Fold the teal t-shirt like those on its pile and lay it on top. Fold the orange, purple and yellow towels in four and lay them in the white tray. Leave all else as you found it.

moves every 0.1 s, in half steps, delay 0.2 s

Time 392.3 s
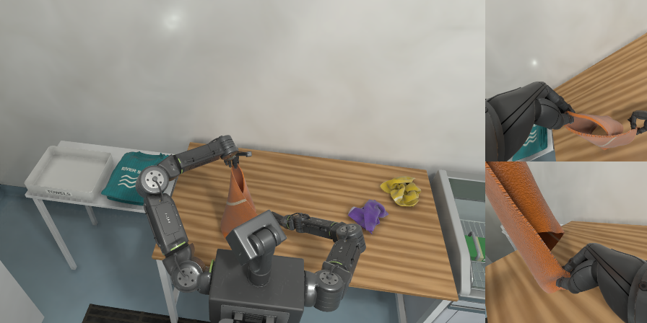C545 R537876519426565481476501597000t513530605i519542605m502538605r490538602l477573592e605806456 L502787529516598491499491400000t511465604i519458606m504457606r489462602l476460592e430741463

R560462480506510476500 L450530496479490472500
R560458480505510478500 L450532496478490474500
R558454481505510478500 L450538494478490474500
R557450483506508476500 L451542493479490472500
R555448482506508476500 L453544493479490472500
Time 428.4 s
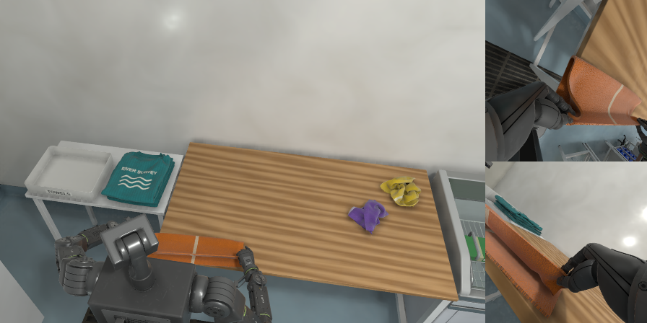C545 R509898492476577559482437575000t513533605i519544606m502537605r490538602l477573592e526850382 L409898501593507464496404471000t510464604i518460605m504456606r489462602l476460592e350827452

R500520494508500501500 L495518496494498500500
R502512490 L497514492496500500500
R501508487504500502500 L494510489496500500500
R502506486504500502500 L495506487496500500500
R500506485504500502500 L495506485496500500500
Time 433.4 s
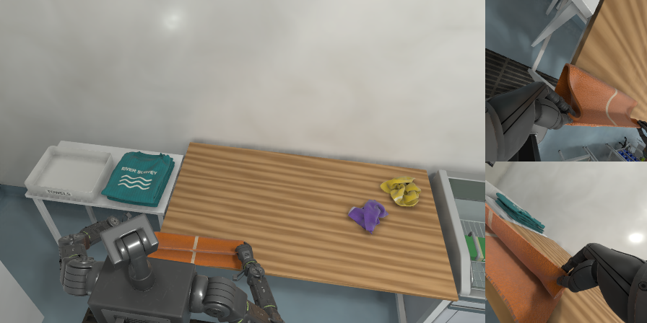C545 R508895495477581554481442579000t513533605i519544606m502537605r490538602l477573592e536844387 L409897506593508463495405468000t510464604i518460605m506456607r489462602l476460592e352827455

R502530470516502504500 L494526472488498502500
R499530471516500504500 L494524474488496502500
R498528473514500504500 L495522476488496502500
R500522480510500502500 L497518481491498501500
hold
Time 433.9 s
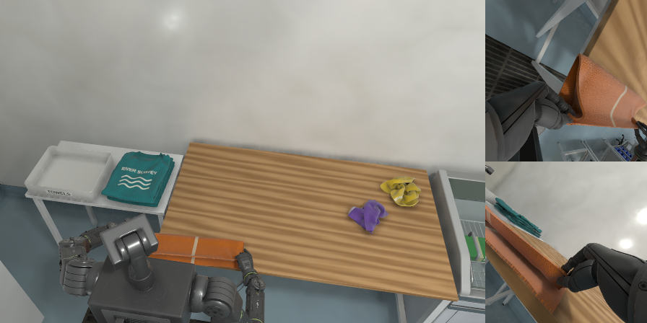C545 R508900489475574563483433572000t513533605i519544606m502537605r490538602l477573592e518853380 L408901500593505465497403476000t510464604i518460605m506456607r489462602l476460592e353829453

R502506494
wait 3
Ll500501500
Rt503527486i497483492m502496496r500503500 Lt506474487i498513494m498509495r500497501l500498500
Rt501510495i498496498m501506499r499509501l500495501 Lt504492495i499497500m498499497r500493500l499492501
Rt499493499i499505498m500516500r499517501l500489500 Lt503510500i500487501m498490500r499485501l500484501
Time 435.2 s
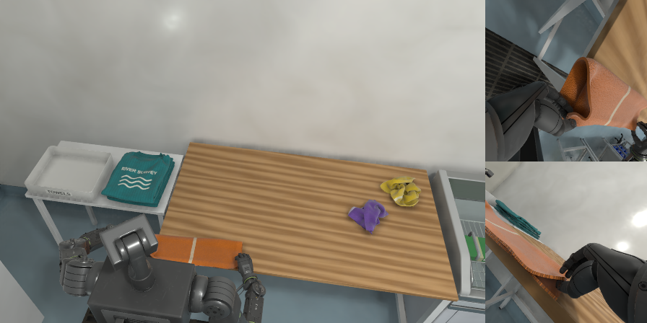C545 R508902487475572565483430570012t513527604i518551605m503552605r489553603l476563593e513855379 L408903499594505465497402479009t512474604i517451605m504453604r489448602l476446593e353830452

Rt500501500r500501500 Li500488501
Lt500493499i500495502m500497502r500503500l500503500
Lt501485496i500502502m500502501l500503500
Lt502476492i500508500m500505500
R502500494 L505502498t503477490i500509499m500506499
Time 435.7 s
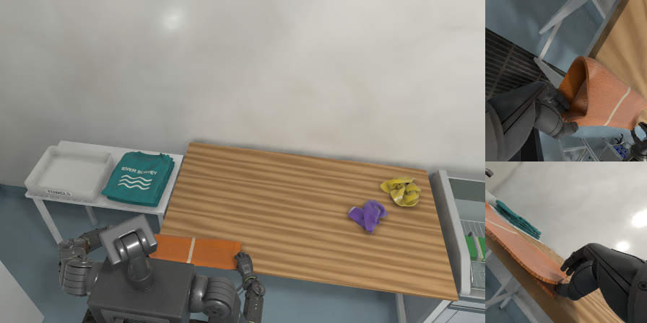C545 R507902487475572565483430570022t513522604i518557605m503557605r490557602l476559592e513855379 L407903499594505466497402479023t513478604i517442602m503443603r490443602l477442592e352830452

R505498487 L496498498t501487495i500506499r500501500l500501500
R506496481 L487494499t500498500i500502501m500501501r500502500l500502500
R507494479 L482494501t499503502i500500501m500500501
R507494479 L480494502t499505503i500499501m500501501r500503500l500503500
R507492479 L477496503t499506503r500503500l500503500
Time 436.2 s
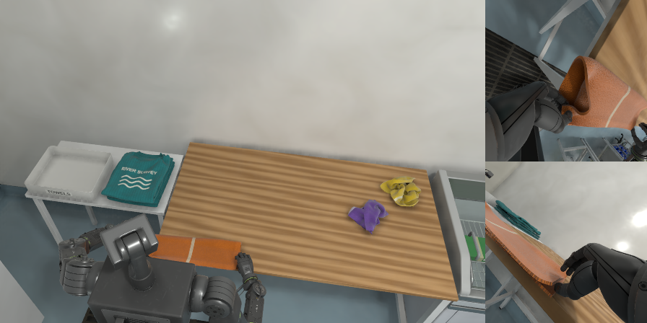C545 R508902486475572565483431570022t513522604i518557605m503557605r490557602l476559592e514854377 L406903499594505465497402479000t514460599i517447604m503448604r490446602l477445592e352830452

R507490479 L474492504t499506502i500499500m500501500
R509484478 L472490504t500505502r500502500l500502500
R510480476 L470486505i501499500e485484505
R510476476 L469486507t500511502i501497501m500495501r500493500l500493500e487482505
R510474476 L469486507
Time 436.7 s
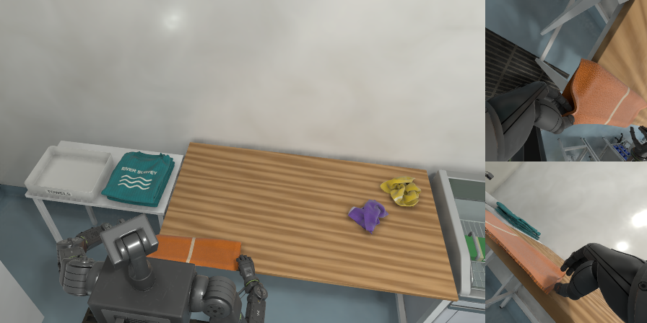C545 R509899482475572565483431570022t513522604i518557605m503557605r490557602l476559592e515853373 L402901500594505465497402479007t513467603i517446604m503448605r490450602l477449592e351829452

R510476476 L468486508
R508480482 L474488506
hold
R502496494
hold
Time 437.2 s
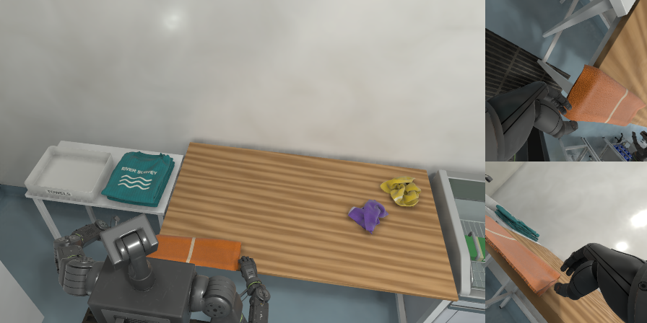C545 R511894478475572565483431570022t513522604i518557605m503557605r490557602l476559592e519850367 L395898501594505465497402479021t513478605i518444605m503444605r490443602l477442592e349826453

hold
hold
L505486498512500498500t500504500i500496500m500496500r500496500l500496500
L511472500523500497500t500509500i500491500m500491500r500491500l501491500
L513460499533500494500t500514500i500486500m500487500r500487500l500486500
L513454499537500494500t500517500i500483500m500483500r500483500l500484499
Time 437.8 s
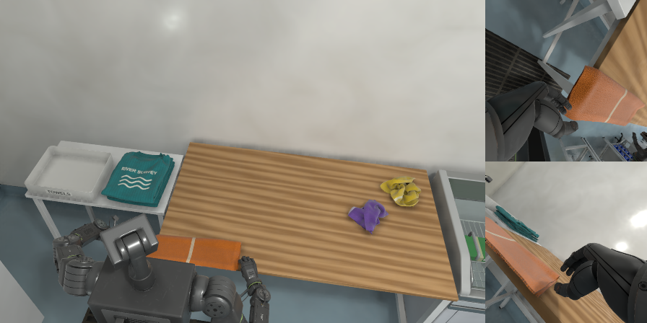C545 R512894477475572565483430570022t513522604i518557605m503557605r490557602l476559592e519850366 L395897502594505465497403478023t513478605i518443605m503443606r490443602l476441592e347826452

L516452498539500495500t500515500i500486500m500486500r500487500l500487498
L516450498539500495500r500490500
L515450500537500494500
L515454500537502494500
L522470500536512496500
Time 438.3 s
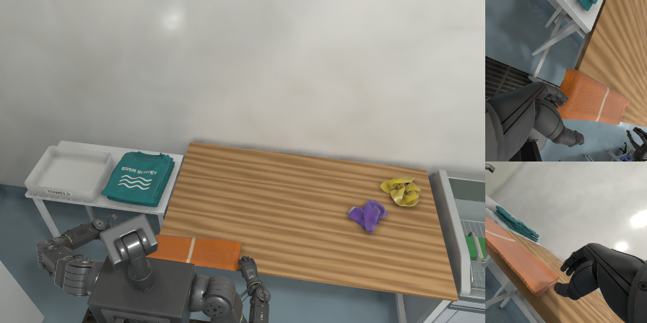C545 R512894477475572565483430570022t513522604i518557605m503557605r490557602l476559592e519850366 L398888502594510467494411454063t513498605i518423606m503423606r490423603l477421590e336821446

L530484502536522498500
L534496501535530499500e516504518
L538500503534532501500
L538504503533534503500
L538502503535534504500
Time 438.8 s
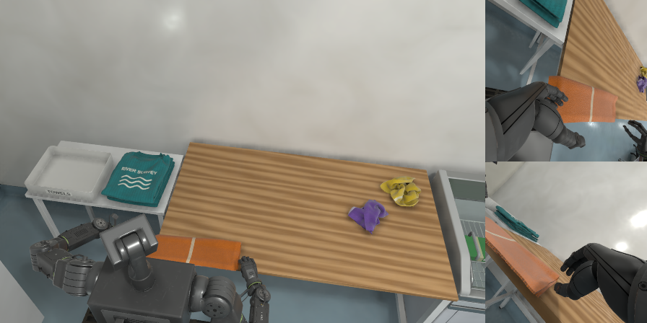C545 R512894477475572565483430570022t513522604i518557605m503557605r490557602l476559592e519850366 L402882502591517461486426434066t513500605i518422606m503422606r490421603l477421590e334820444

L539504501535534504500
L539502501535534504500
L539502501535534504500
L538502503535536504500
L538502503533534503500
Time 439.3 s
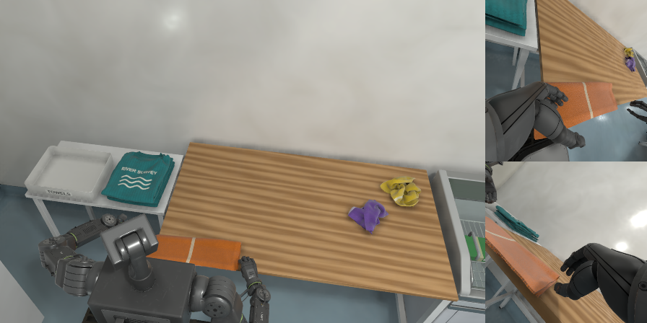C545 R512894477475572565483430570022t513522604i518557605m503557605r490557602l476559592e519850366 L409883502579530447470443423066t513500605i518422606m503422606r490421603l477421590e340822448

L539502501533534503500
L539502501535534504500
L539502501534534506500
L538502498534534506500
L538502498533534503500
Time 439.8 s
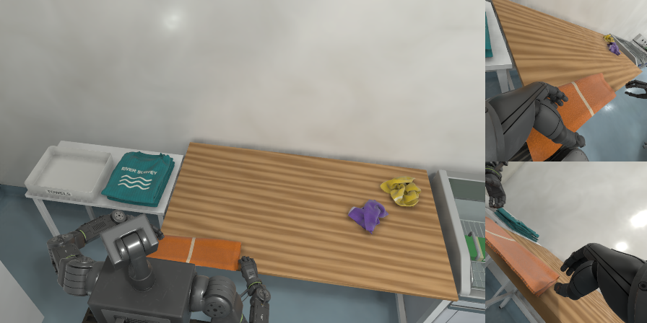C545 R512894477475572565483430570022t513522604i518557605m503557605r490557602l476559592e519850366 L417884503564546438452461421066t513500605i518422606m503422606r490421603l477421590e346824452

L539502499533536503500
L539502499535536504500
L539502499535534504500
L538500498535534504500
L538502498533534503500e526492522
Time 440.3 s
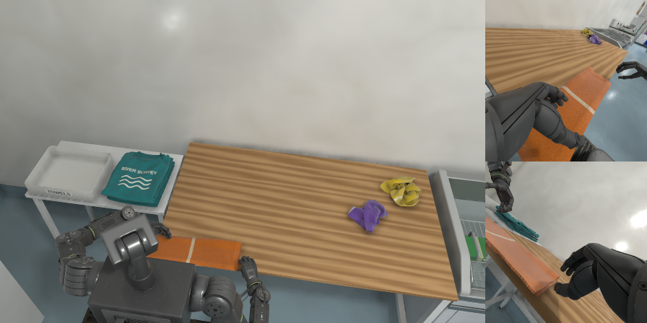C545 R512894477475572565483430570022t513522604i518557605m503557605r490557602l476559592e519850366 L424885503546563438434478428066t513500605i518422606m503422606r490421603l477421590e352824456

L538502498533534503500
L538502498535534504500
L538502498535534504500
L536502496535536504500
L538502496535536504500
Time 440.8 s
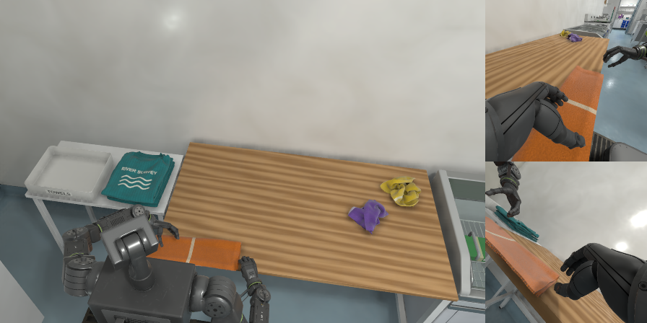C545 R512894477475572565483430570022t513522604i518557605m503557605r490557602l476559592e519850366 L431885503530578446419492443066t513500605i518422606m503422606r490421603l477421590e357824460

L536502496533534503500
L538504496533534503500
L536504496535534504500
L536504496535534504500
L536502496535534504500
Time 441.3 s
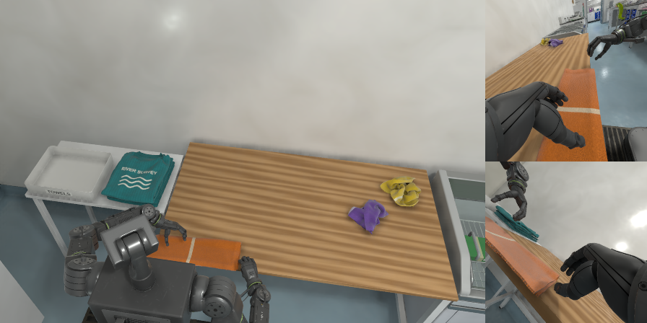C545 R512894477475572565483430570022t513522604i518557605m503557605r490557602l476559592e519850366 L439886503516590461407501463066t513500605i518422606m503422606r490421603l477421590e362824462

L536504496533534503500
L536504496533536503500
L535504495535536504500
L535504495535534504500e524488514
L533504494533532503500
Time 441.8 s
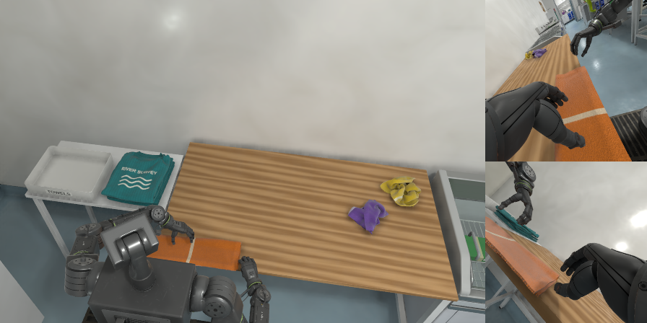C545 R512894477475572565483430570022t513522604i518557605m503557605r490557602l476559592e519850366 L446887503506598481401504488066t513500605i518422606m503422606r490421603l477421590e367823464

L524504495523524503500
L512502496
hold
hold
hold
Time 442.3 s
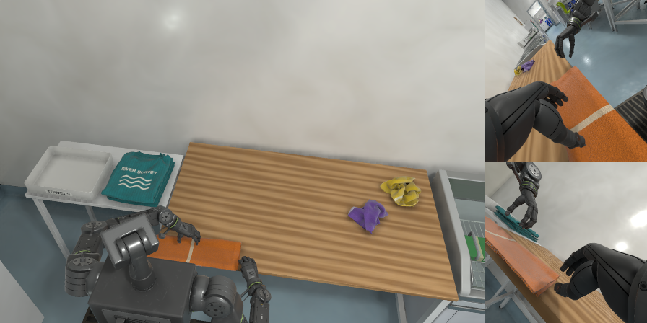C545 R512894477475572565483430570022t513522604i518557605m503557605r490557602l476559592e519850366 L452887503502600499400502509066t513500605i518422606m503422606r490421603l477421590e371822466

L503518499
L504536500501502498500
L504550500501504498500
L504554500500506500500
L505554498
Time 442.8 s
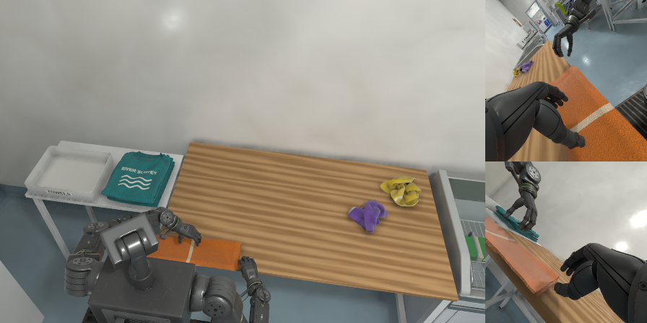C545 R512894477475572565483430570022t513522604i518557605m503557605r490557602l476559592e519850366 L452890504502600500401502510066t513500605i518422606m503422606r490421603l477421590e373823466

L504552500502504501500
L503546499
L503536499
L498528499
L499524497
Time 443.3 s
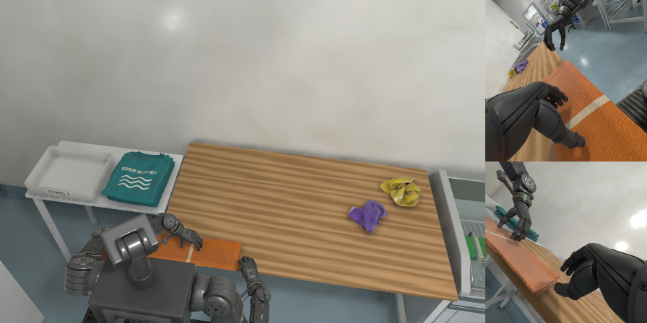C545 R512894477475572565483430570022t513522604i518557605m503557605r490557602l476559592e519850366 L453901504502600500401502513066t513500605i518422606m503422606r490421603l477421590e380828464

L498516499500502500500
L498510499
hold
hold
hold
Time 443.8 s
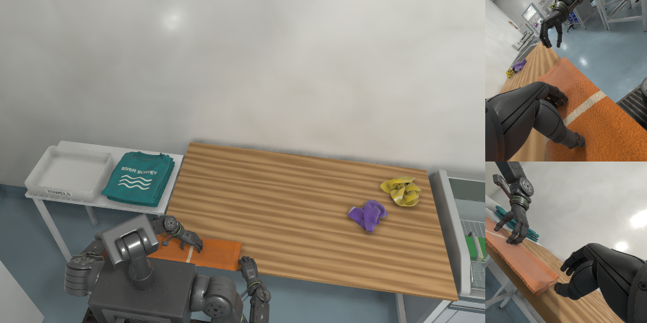C545 R512894477475572565483430570022t513522604i518557605m503557605r490557602l476559592e519850366 L454904504502600500401502514066t513500605i518422606m503422606r490421603l477421590e383830463

L498504499t500499500i500502500m500502500r500501499l500502501
L498506499t500497500i500504500m500505500r500503499l500504502
Lr500504500
Lt500496500i500505500m500505500r500505500l500504501
Li500505500m500505500r500506500l500506500
Lt500496500m500505500
Lt500495500i500505500m500505500r500505500l500504500
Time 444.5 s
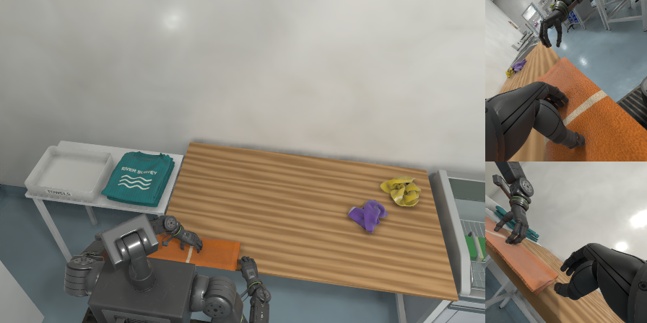C545 R512894477475572565483430570022t513522604i518557605m503557605r490557602l476559592e519850366 L453904504502600500401502514060t513499605i518426605m503426605r490425602l477426592e383830462

Li500505500m500505500r500505500l500505500
Lt500495500i500505500m500505500r500505500l500506500
Lt500495500i500505500m500505500r500505500
Lt500495500i500505500m500505500r500505500l500505500
Lt500494500i500505500m500505500r500505500l500505500
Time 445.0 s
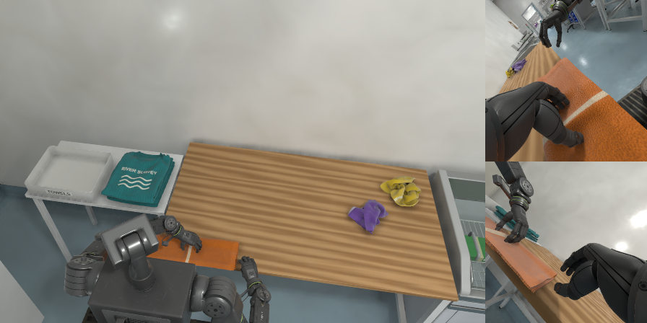C545 R512894477475572565483430570022t513522604i518557605m503557605r490557602l476559592e519850366 L453904504502600500401502514052t513496604i518432605m503432606r490433602l477435592e383830462

Lt500494500i500505500m500505500r500505500l500505500
Lt500494500i500505500m500506500r500505500l500505500
Lt500494500i500505500m500506500r500505500l500505500
Lt500494500i500506500m500506500r500505500l500505500
Lt500494500i500506500m500506500r500505500l500505500
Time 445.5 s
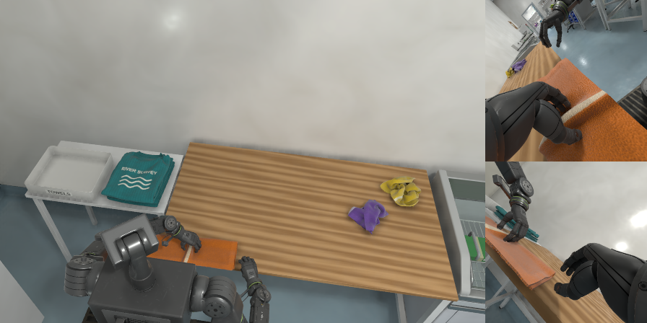C545 R512894477475572565483430570022t513522604i518557605m503557605r490557602l476559592e519850366 L453904504502600500401502514041t513491604i518438606m503438606r490441602l477442592e383830462

Lt500494500i500506500m500506500r500505500l500505500
Lt500494500i500506500m500506500r500505500l500505500
Lt500494500i500507500m500506500r500505500l500505500
Lt500493500i500507500m500506500r500505500l500505500
Lt500493500i500507500m500506500r500505500l500505500
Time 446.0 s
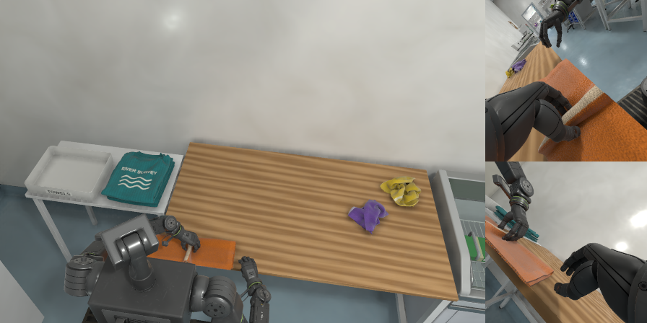C545 R512894477475572565483430570022t513522604i518557605m503557605r490557602l476559592e519850366 L454904504502600500401502514028t513486605i518445606m503446606r490448602l477449592e383830462

Lt500492500i499508499m500507499r500505500l500505500
Lt500491500i499509499m500507499r500505500l501505500
Lt500490500i500509499m500507499r500505500l501505500
Lt500495499i500508498m500506499r500505500
Li500508498m500506500r500505500l500503500
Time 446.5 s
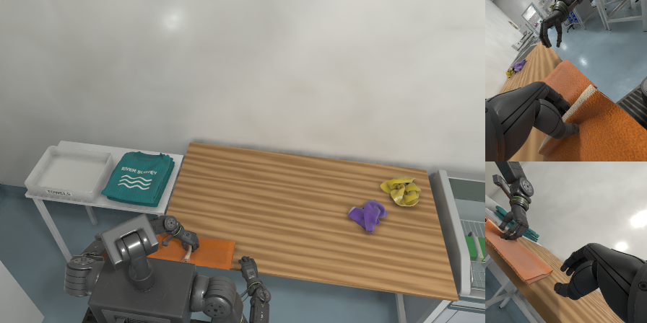C545 R512894477475572565483430570022t513522604i518557605m503557605r490557602l476559592e519850366 L454904504502600500401502514016t512482605i518453606m503453606r490455602l477457592e383830462

Lm500507499r500504500
Lt501487498i500504499m501502499
Lt502474493i499510496m501504496
Lt504463486i498516492m501507494
Lt504461483i496517491m501509495
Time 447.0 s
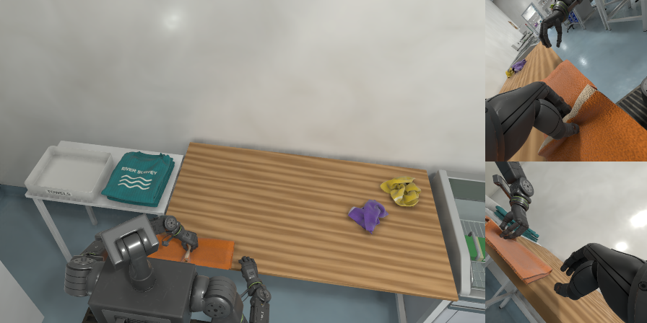C545 R512894477475571565483430570022t513522604i518557605m503557605r490557602l476559592e519850366 L454904504502600500401502514010t513482605i518460605m503458606r490461602l477460592e383830462

hold
Lm501509496
L501504498t503464483i497517490
hold
R503496497497498497500 L501492498
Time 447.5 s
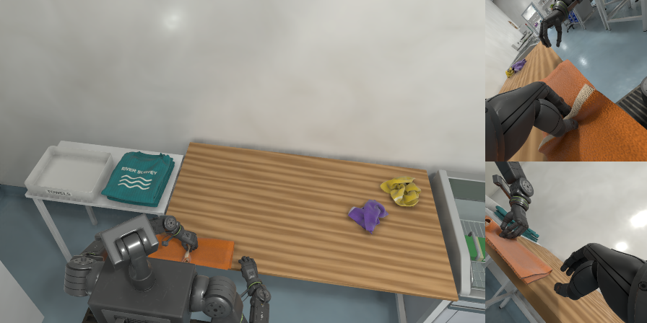C545 R512894477475572565483430570022t513522604i518557605m503557605r490557602l476559592e519850366 L453904504502600500401502514004t514477605i518461605m507459605r490461603l477460592e383830462

R509490495493494495500 L501480498t503464483i497518490
R512484492490492492500 L501468498
R513480490489490491500 L499460497
R514478488489490491500 L499458497
R513478490488490493500 L497458497e474474515
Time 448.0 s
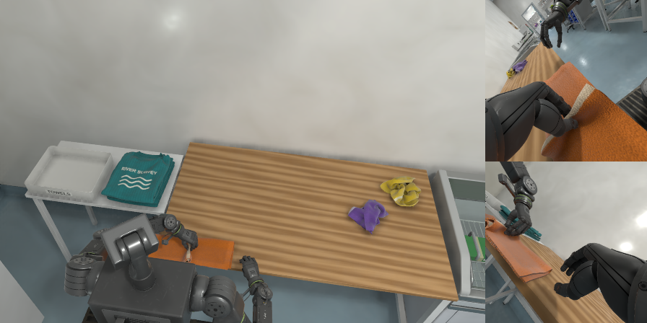C545 R513892476475575562479434572022t513522604i518557605m503557605r490557602l476559592e524848366 L454901504502600500401502514004t514476605i518460605m507459605r490461603l477460592e381829463

R513478490488490493500 L496458498
R513480490489490491500 L498458499
R513480490489490491500 L498458499
R513480490489490491500 L498458499
R513480490489488491500 L499458497
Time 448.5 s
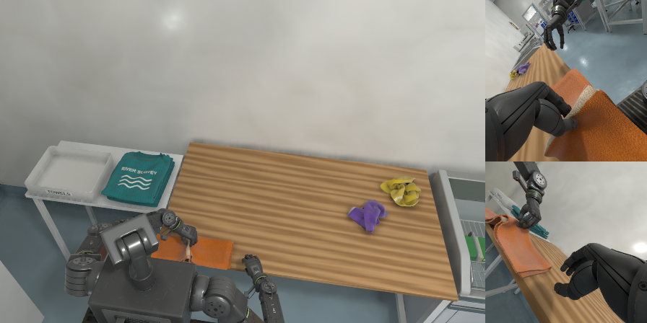C545 R516888474476581553470441575022t513522604i518557605m503557605r490557602l476559592e538838366 L454892504502600500401502514004t514476605i518460605m507459605r490461603l477460592e376825466

R513478490489488491500 L499458497
R510468498489488491500 L499452497
R504458506488488493500 L496444498
R501450513488486493500 L494438500
R498446516489484491500 L494436500
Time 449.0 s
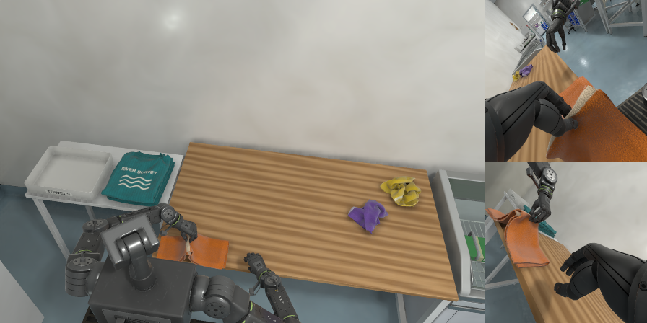C545 R519882473477587545461450577022t513522604i518557605m503557605r490557602l476559592e551827370 L454883504502600500401502514004t514476605i518460605m507459605r490461603l477460592e373821467

R499444519489484491500 L492436499
R499442517489484491500e542412556 L494434500e481462514
R499442517489486491500 L494434498
R499442517489486491500 L494432498
R499442517488486493500 L494434498
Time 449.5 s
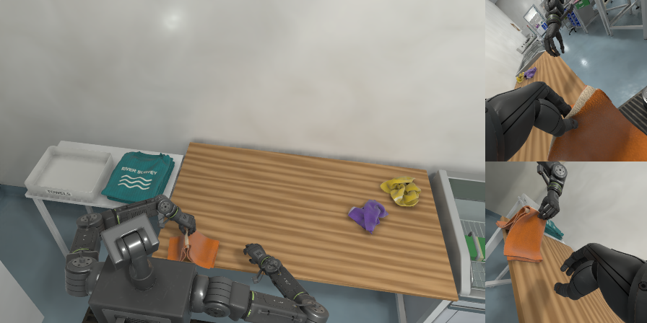C545 R519871477478591535450459576022t513522604i518557605m503557605r490557602l476559592e563808382 L453869504502600500401502514004t514476605i518460605m507459605r490461603l477460592e368815469

R501442518488486493500 L494434498
R499442517489486491500 L492434499
R499442519489484491500 L493434497
R499444519489484491500 L494434498
R498444521489484491500 L494434498
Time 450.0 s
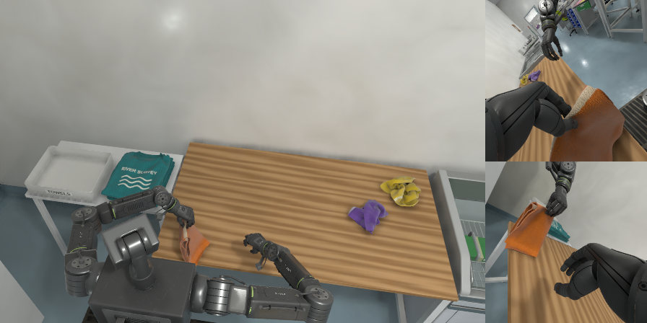C545 R519859480481595526440468573022t513522604i518557605m503557605r490557602l476559592e566798389 L452856504502600500401502514004t514476605i518460605m507459605r490461603l477460592e365809471

R496442520489486491500 L494434500
R497444518490486492500 L494436498e495460511
R496456514492490494500 L494450498e498466510
Le498478506
hold
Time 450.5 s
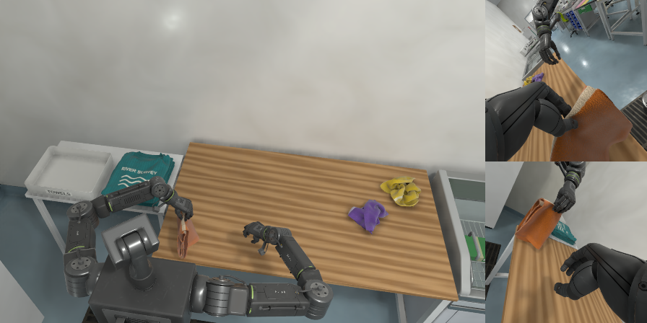C545 R519848485484597516431478569022t513522604i518557605m503557605r490557602l476559592e566797393 L451842504502600500401502514004t514476605i518460605m507459605r490461603l477460592e363803473

R498498499500498500500
hold
hold
hold
hold
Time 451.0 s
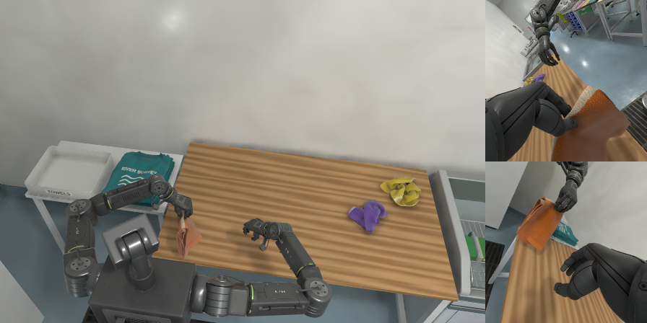C545 R519846485485598514429479567022t513522604i518557605m503557605r490557602l476559592e566797395 L451840504502600500401502514004t514476605i518460605m507459605r490461603l477460592e363800473

hold
R494502498
L496502498
hold
hold
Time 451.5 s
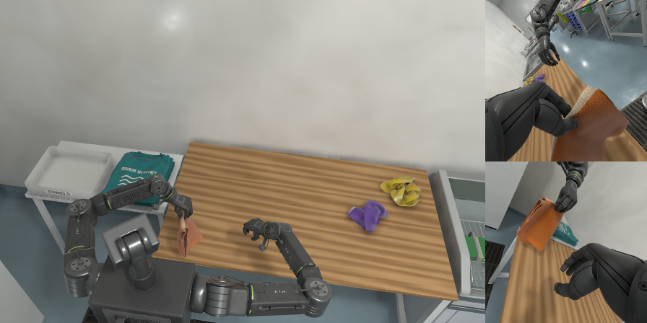C545 R519846485484598514429479567022t513522604i518557605m503557605r490557602l476559592e566797395 L451840504502600500401502514004t514476605i518460605m507459605r490461603l477460592e363800473

hold
hold
hold
hold
hold
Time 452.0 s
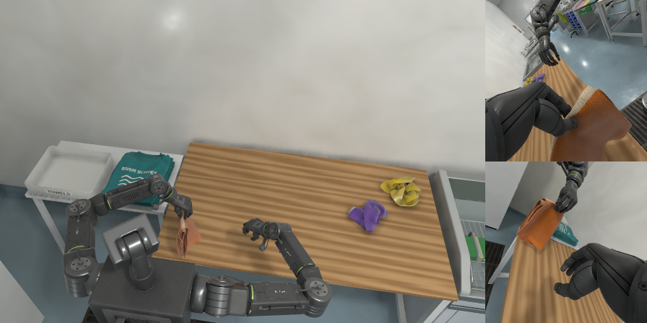C545 R518846485484598514429479567022t513522604i518557605m503557605r490557602l476559592e566798395 L451840504502600500401502514004t514476605i518460605m507459605r490461603l477460592e362800473

hold
hold
hold
hold
hold
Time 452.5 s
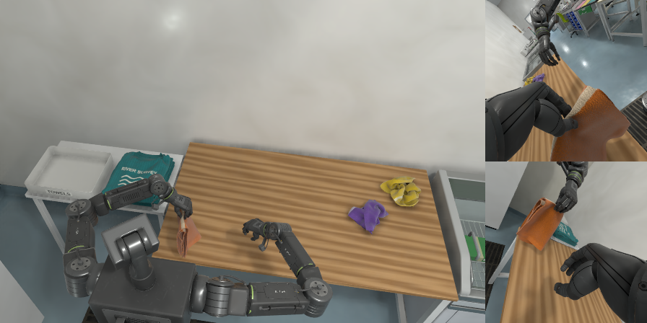C545 R518846485484598514429479567022t513522604i518557605m503557605r490557602l476559592e566798395 L451840504502600500401502514004t514476605i518460605m507459605r490461603l477460592e362800473

hold
hold
hold
hold
hold
